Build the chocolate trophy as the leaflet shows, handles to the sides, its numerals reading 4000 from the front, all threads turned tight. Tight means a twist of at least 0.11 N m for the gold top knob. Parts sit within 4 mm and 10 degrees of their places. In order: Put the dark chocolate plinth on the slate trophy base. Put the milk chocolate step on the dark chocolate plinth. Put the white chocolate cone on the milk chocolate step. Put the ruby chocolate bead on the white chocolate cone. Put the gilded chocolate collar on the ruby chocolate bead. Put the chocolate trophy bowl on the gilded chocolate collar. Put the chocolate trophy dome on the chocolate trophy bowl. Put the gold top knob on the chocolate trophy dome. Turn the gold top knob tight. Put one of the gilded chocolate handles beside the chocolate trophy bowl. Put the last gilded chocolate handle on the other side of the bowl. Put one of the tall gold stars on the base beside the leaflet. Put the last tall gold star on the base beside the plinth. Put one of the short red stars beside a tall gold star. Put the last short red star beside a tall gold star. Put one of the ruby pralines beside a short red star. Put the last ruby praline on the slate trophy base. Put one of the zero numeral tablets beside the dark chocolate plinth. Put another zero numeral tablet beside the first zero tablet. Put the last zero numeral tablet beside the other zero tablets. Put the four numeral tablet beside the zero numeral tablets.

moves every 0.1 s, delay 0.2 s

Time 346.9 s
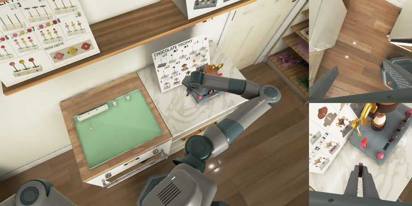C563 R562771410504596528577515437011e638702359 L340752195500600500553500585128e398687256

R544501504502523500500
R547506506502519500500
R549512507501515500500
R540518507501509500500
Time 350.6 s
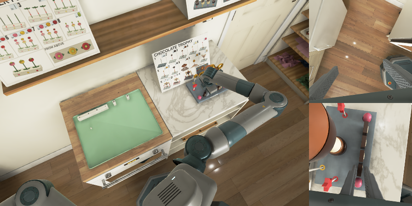C563 R591787416515598512543504410020e642703351 L340752195500600500553500585128e398687256

hold
hold
hold
R501489499
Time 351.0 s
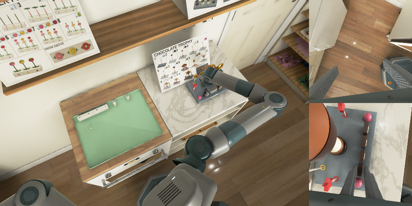C563 R591787416515598512543504410020e642704351 L340752195500600500553500585128e398687256

R501478498
R504466496
R507458493499500501500e505494490 Le500501500
R515452488498500503500e508495483
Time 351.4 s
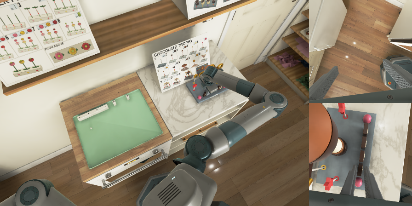C563 R591784416515598512543504410020e643703351 L340752195500600500553500585128e398687256

R522450482496500504520e513494474
R528451477495500506500e515494468
R532454474495500506500e514495467
R534455473494500507500
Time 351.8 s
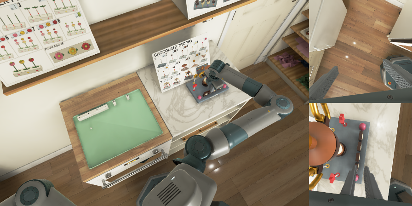C563 R595768413513599510543504410020e646701344 L340752195500600500553500585128e398687256

R534457473494500506500
R533459474495500506500e509477467
R530463476496500504500e506473471
R525469480497500503500e504476476
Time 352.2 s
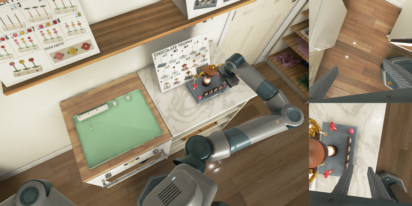C563 R607752404504600504543502410040e651699332 L340752195500600500553500585128e398687256

R519476484
R512485490
R506493495
hold
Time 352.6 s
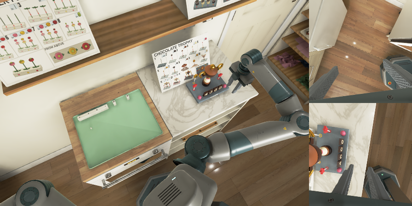C563 R616741397500600500543500410040e653691322 L340752195500600500553500585128e398687256

hold
hold
hold
hold
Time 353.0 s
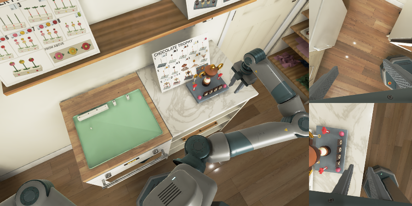C563 R617739396500600500543500410040e653690321 L340752195500600500553500585128e398687256

hold
hold
hold
hold
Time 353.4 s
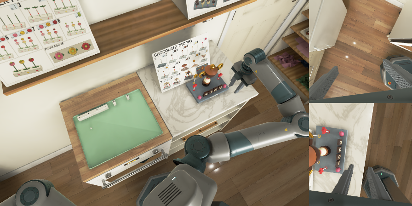C563 R617739396500600500543500410040e653690321 L340752195500600500553500585128e398687256

hold
hold
hold
hold
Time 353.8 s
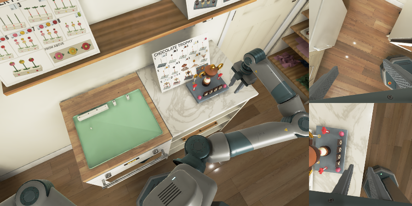C563 R617739396500600500543500410040e653690321 L340752195500600500553500585128e398687256

done
